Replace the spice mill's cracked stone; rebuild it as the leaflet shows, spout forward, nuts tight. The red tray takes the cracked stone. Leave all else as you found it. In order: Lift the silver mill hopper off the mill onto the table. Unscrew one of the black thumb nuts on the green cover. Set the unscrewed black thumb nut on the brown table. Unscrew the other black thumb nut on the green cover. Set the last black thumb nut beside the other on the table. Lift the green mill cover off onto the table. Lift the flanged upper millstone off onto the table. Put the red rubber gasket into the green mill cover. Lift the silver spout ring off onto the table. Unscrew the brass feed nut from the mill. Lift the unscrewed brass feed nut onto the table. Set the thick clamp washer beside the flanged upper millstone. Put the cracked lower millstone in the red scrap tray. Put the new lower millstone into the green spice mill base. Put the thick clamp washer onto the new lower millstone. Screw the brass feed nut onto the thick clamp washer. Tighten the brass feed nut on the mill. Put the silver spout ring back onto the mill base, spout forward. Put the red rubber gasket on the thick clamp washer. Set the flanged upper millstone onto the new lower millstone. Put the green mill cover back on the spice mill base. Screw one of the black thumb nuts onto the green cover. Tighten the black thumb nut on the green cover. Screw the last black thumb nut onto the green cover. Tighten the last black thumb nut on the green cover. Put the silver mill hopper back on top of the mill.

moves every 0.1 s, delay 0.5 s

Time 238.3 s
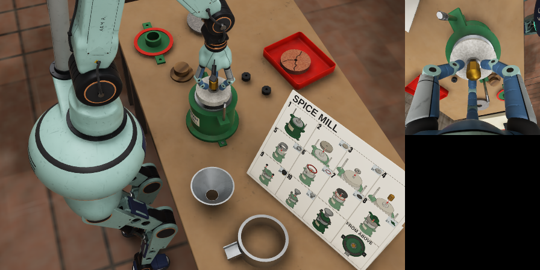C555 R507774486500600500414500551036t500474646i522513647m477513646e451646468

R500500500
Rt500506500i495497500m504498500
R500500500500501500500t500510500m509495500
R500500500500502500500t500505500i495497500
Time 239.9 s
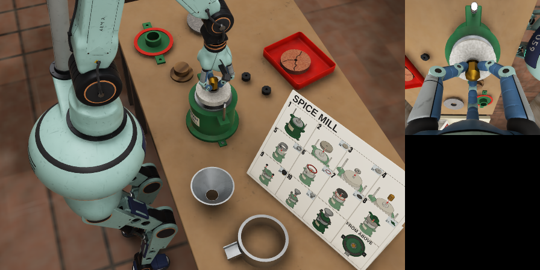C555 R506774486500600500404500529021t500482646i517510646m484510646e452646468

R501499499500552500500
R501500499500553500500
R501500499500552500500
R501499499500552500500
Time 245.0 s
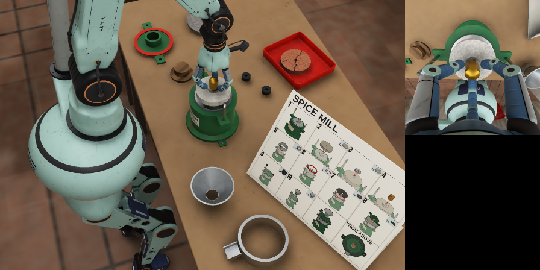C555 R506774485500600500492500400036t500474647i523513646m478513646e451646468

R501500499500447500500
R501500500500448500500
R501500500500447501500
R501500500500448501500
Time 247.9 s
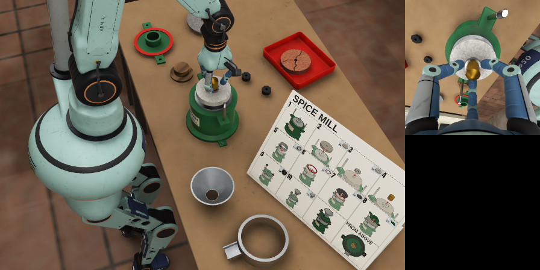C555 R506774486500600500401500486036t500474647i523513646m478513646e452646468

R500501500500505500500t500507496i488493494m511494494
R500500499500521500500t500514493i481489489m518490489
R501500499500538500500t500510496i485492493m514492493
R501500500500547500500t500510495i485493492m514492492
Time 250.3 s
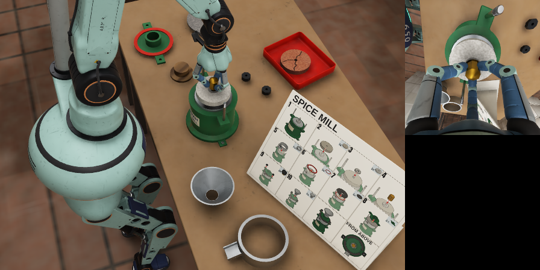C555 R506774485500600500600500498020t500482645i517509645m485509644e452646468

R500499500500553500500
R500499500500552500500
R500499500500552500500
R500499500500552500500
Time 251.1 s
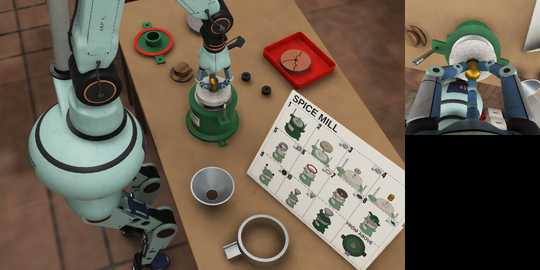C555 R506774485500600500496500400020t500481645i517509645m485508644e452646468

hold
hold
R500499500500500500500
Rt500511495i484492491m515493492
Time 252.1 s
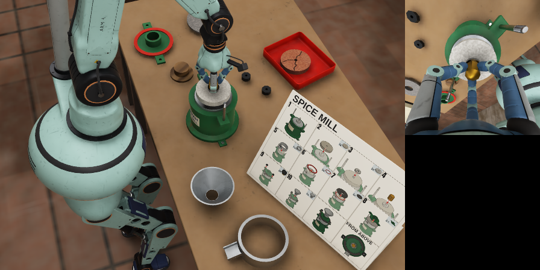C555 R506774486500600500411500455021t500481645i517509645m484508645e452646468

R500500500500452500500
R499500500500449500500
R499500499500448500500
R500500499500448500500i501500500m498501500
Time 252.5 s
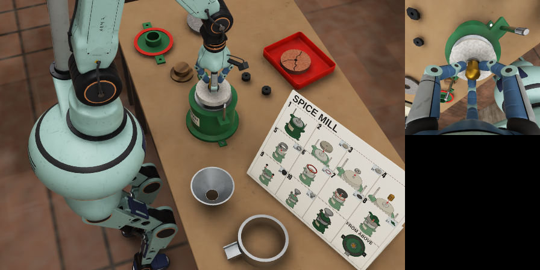C555 R506774486500600500415500447026t500478645i519511645m482509645e452646468

R500500499500448500500t500499500
R500500499500448500500
R500500499500448500500
R501500500500447500500t500499501i501501501m499501501
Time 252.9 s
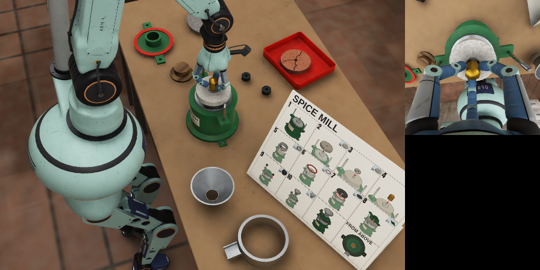C555 R506774486500600500472500404027t500478645i519511645m482509645e452646468

R501500500500448500500t500498501i502501501m498502501
R501500500500449500500
R500500500500448500500
R500500500500448500500t500499501i501501501m499501501
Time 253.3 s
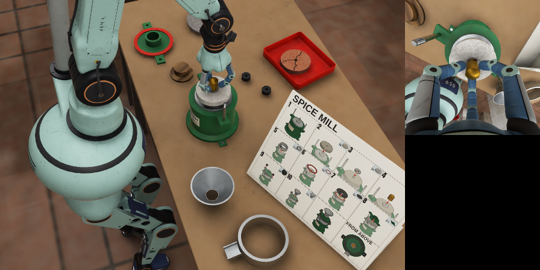C555 R506774485500600500549500413029t500477645i520511645m480510645e451646468

R501500500500448500500t500499501
R501500500500449500500
R501500500500448500500t500499500
R501500500500448500500
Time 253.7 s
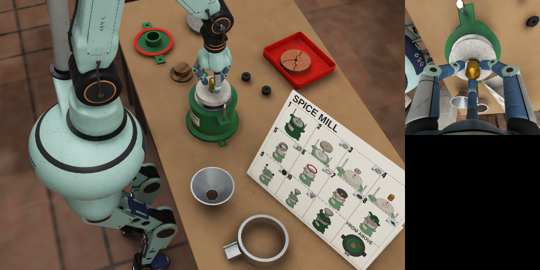C555 R506774485500600500596500474033t500476646i521512646m479512646e452646468

R500500500500448500500
R500500501500447500500
R500500501500448500500
R500500501500447500500
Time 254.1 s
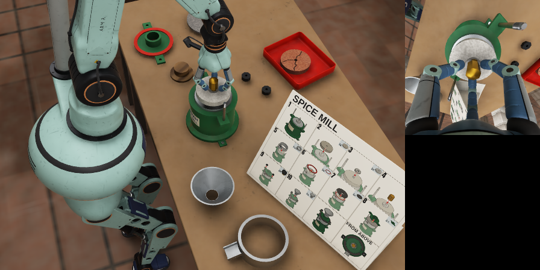C555 R507774485500600500587500550035t500475647i522513647m478513647e452646468

R500500500500448500500
R500500500500448500500
R500500501500448500500
R500500501500448500500
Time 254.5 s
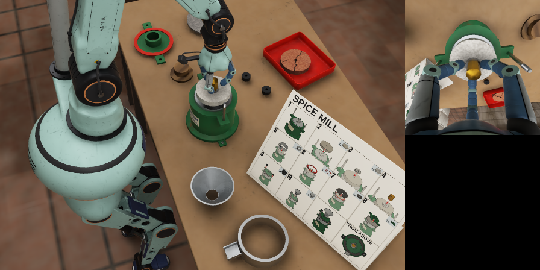C555 R507774485500600500525500597036t500474647i522513647m478513647e452646468

R500500500500448499500
R499500500500448499500
R499500500500448500500
R499500500500451500500
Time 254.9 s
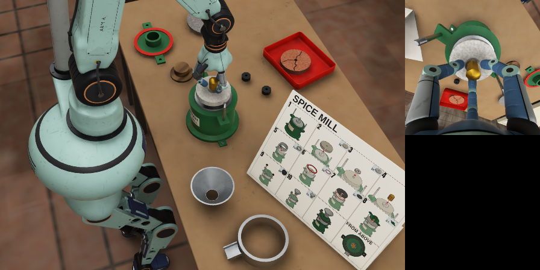C555 R507774485500600500448500585036t500474647i522513647m478513647e452646468

R500500500500470500500
hold
hold
R500500500500500500500
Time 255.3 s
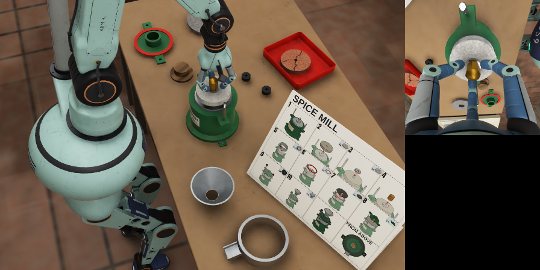C555 R506774486500600500403500523036t500474647i522513647m478513647e452646468

hold
Rt500505500i495497500m505498500
R500500500500501500500
R500500500500502500500t500505500i495497500m505497500
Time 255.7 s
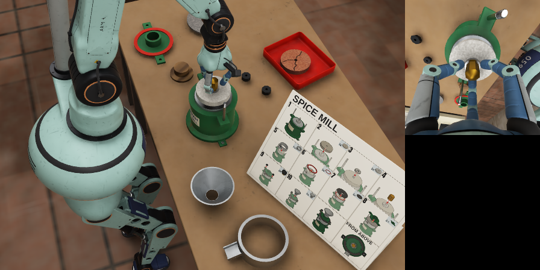C555 R506774486500600500401500486036t500474647i522513647m478513647e452646468

R500500500500502500500t500505500i495497500m505497500
R500500500500502500500t500505500i499499500m504497500
R500500501500502500500t500507496i489494494m510494495
R500500501500505500500t500514492i480489487m518489488
R500500500500520500500t500517491i476487485m521488486
R501500500500536500500t500520489i473486482m524486483
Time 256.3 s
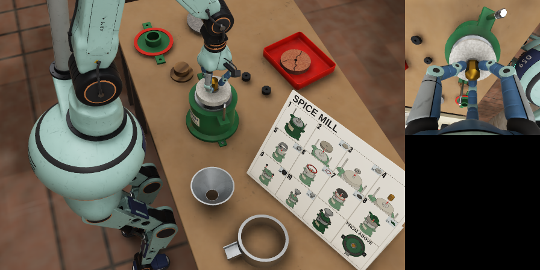C555 R506774486500600500401500488025t500479647i518510647m482510647e452646468

R501499500500545500500t500519490i473487483
R501499500500548500500t500520489i471486481m525484482
R501499500500549500500t500523487i468485477m528482478
R501499500500547500500t500525485i465483474m530480475
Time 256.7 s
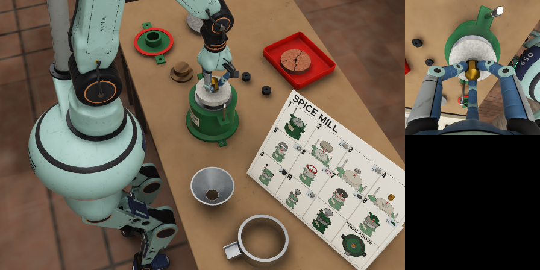C555 R506774486500600500400500497021t500481646i517508646m485509646e452646468

R501499500500540500500
R501499500500530500500
R501499500500525500500i466484474
R501499499500524500500
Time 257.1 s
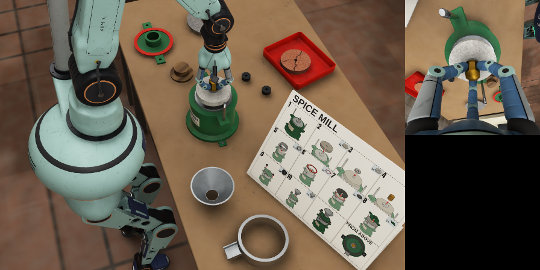C555 R506775486500600500420500560020t500482645i517508646m485510646e452647468

R501499499500525500500
R501499500499525500500
R501499499499524500500
R501499499500524500500
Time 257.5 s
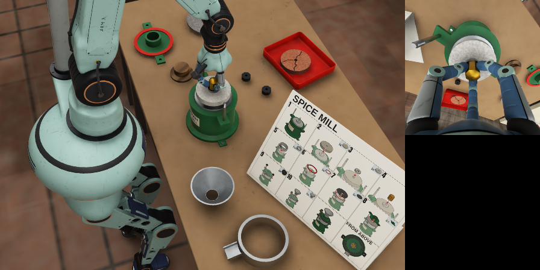C555 R506775485500600500464500593020t500483645i517508646m485510646e452647468

R501499499500525500500i465485474m530479475
R501499499500524500500
R501499499500524500500
R501499499500525500500
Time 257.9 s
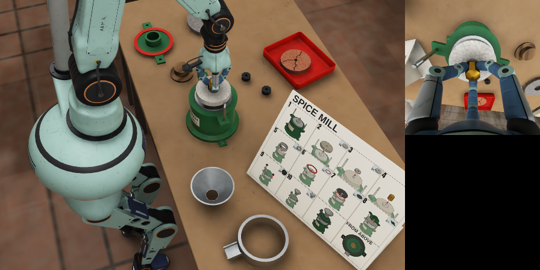C555 R506775485500600500501500600020t500483645i517508646m485510646e452647468

R501499499500525500500i463487474m529478475
R501499499500523500500
R501499499499518500500i462490474m527476476
R501499499499512499500
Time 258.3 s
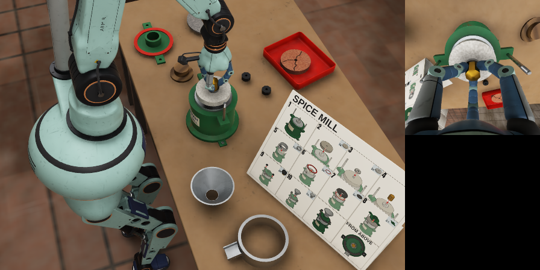C555 R506775485500600500537500593020t500483645i517507646m486510646e452647468

R501499499500509499500
R500500500500496501500t501524486i461491474m525474476
R500500500500493501500
Rt501524486i461492474
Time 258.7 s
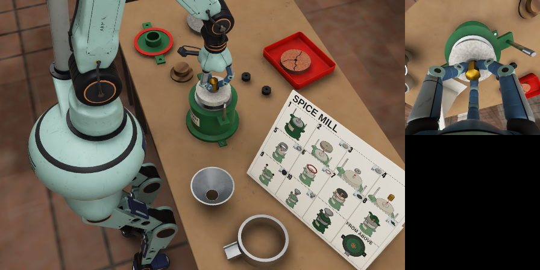C555 R506775485499600500566500575020t500483645i519505646m488512645e452647468

hold
hold
Rt500513494i478493489m516487490
Rt500499500i500499500m501500500
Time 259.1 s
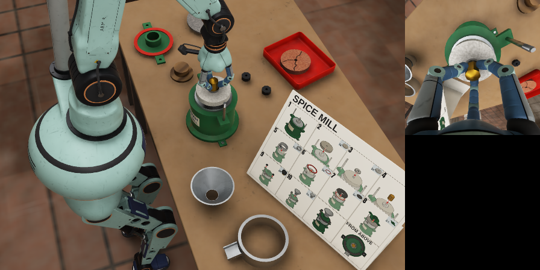C555 R506775485499600500569501573020t500483645i518506646m487512645e452647468

Rt500498500i502501500m498501500
Rt500496500i503502500m496501500
Rt500494500i504505500m493502500
Rt500493501i503506500m492501501
Rt500496501i502505500m494500501
Ri500502500
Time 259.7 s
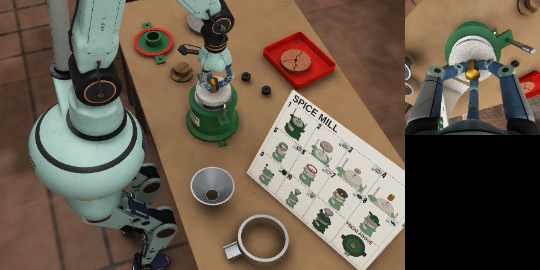C555 R506775485499600500568501573022t500482646i519506646m487512646e452647468

hold
hold
hold
hold
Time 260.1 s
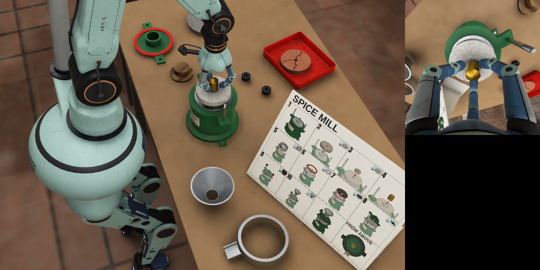C555 R506775485499600500569501573034t500475646i523511647m480514646e452647468

R500501499i500501500
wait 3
R500491500t500488500i510506500m489506500
R500482500t500476500i520512500m479512500
R500476500t500467500i529517500m471516500
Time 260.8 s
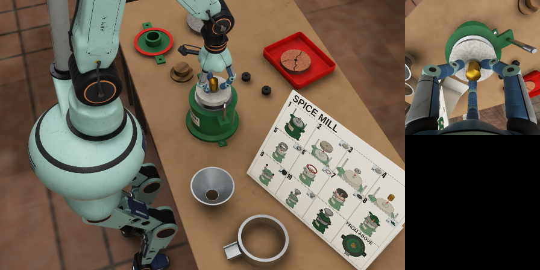C555 R506775485499600500569501573037t500474647i523513647m477514647e453647468

R500474498t500464500i533519500m468518500
R503477489500498500500t500464498i534519497m466519497
R505482477500497500500t500471495i528516494m472516494
R507489463500495500500t500482495m483510494
R509497453500493500500t500490496i507504496
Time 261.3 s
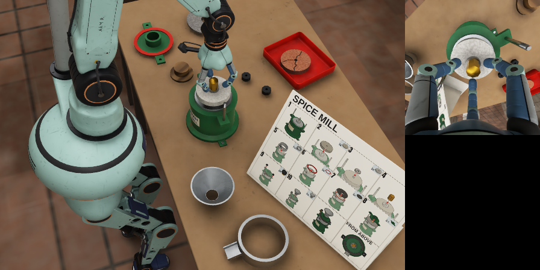C555 R506771485499600500569501573058t500462647i531518647m468519647e449646467

R510502449499493500500
R510505450499493500500
R510507450499493500500t500501499
R510509449499493500500t500502500
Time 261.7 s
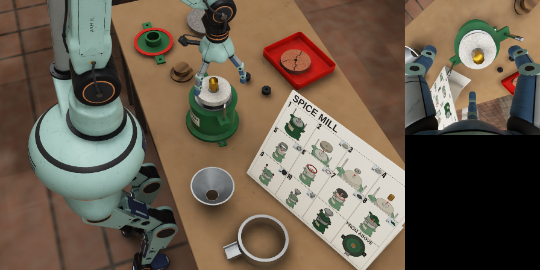C555 R507761480500600500567500574142t500417645i572541645m428541646e441644465

R510511449498493500500
R510512450498493500500
R509513451499493499500
R509514450499493499500
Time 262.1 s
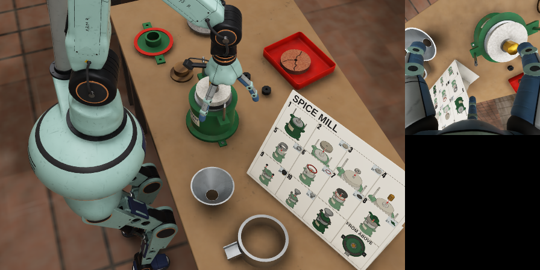C555 R511761459500600501558499581142t500407641i578545642m421545642e444645465

R510515450499493500500
R510516451499493500500
R510517451498493500500
R509518451498493500500
